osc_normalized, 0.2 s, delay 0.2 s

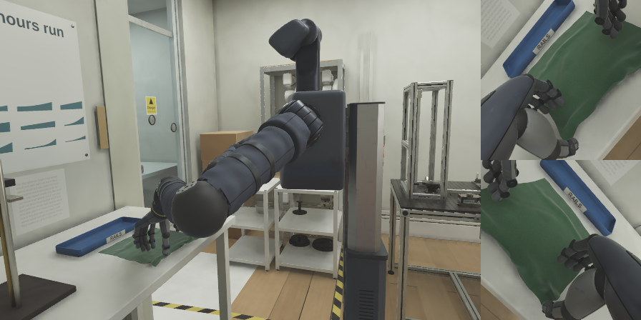R 456 22 43, 0 0 -100, 99 11 0, 60, tips 15 9 124, 21 85 126, 4 84 126, -13 85 122, -28 87 109. L 476 195 42, 1 0 -100, -90 44 -1, 53, tips 15 -13 124, 21 -81 125, 4 -81 125, -13 -81 122, -28 -83 109. Base. Camera 1 976 421, 26 -95 -14, -97 -26 -4

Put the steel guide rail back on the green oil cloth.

[0.122, -0.198, 0.064, 0.001, -0.002, -0.014, -0.24, 0.000, 0.000, 0.000, 0.000, 0.000, 0.000, 0.000, 0.000, 0.000, 0.000, 0.000, 0.000, 0.000, 0.000, 0.000, 0.049, 0.145, 0.166, 0.035, 0.071, 0.001, -0.11, 0.000, 0.000, 0.000, 0.000, 0.000, 0.000, 0.000, 0.000, 0.000, 0.000, 0.000, 0.000, 0.000, 0.000, 0.000, 0.000, 0.000, 0.000]
